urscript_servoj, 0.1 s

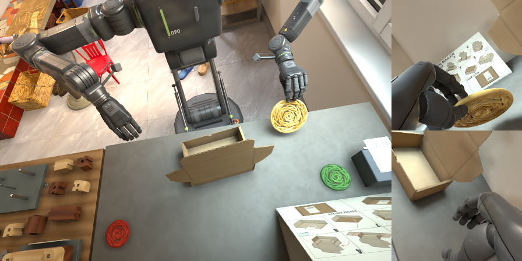R joints 89 86 -84 132 80 -56 19, 377 -278 204, 0 0 -100, 86 51 0, 48, tips 15 16 124, 21 78 125, 4 78 126, -13 78 122, -27 80 110. L joints 57 87 -108 133 -61 -58 128, 391 306 125, 73 -8 -68, -67 8 -73, 5, tips 17 -35 125, 26 -55 126, 5 -56 125, -13 -51 122, -28 -51 109. Torso joints 272. Base. Camera 798 -28 802, -49 -5 -87, 21 96 -17
servoj([1.5619, 1.4976, -1.4713, 2.3024, 1.3896, -0.9784, 0.3334]) # right
rq_move(128) # right
set_thumb([0.015, 0.016, 0.124]) # right
set_index([0.021, 0.078, 0.125]) # right
set_middle([0.004, 0.078, 0.126]) # right
set_ring([-0.013, 0.078, 0.122]) # right
set_little([-0.027, 0.080, 0.110]) # right
servoj([0.9914, 1.5189, -1.8795, 2.3268, -1.0697, -1.0111, 2.2274]) # left
rq_move(241) # left
set_thumb([0.017, -0.035, 0.125]) # left
set_index([0.026, -0.055, 0.126]) # left
set_middle([0.005, -0.056, 0.125]) # left
set_ring([-0.013, -0.051, 0.122]) # left
set_little([-0.028, -0.051, 0.109]) # left
set_torso([0.272])
set_base([0.000, 0.000, 0.0000])

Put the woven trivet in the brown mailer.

rq_move(129) # right
set_thumb([0.015, 0.015, 0.124]) # right
set_little([-0.027, 0.081, 0.110]) # right
servoj([0.9926, 1.5174, -1.8775, 2.3210, -1.0697, -1.0077, 2.2316]) # left
rq_move(255) # left
set_thumb([0.018, -0.064, 0.112]) # left
set_index([0.020, -0.038, 0.117]) # left
set_middle([0.005, -0.048, 0.122]) # left
set_ring([-0.012, -0.047, 0.120]) # left
set_base([0.000, 0.000, -0.0001])
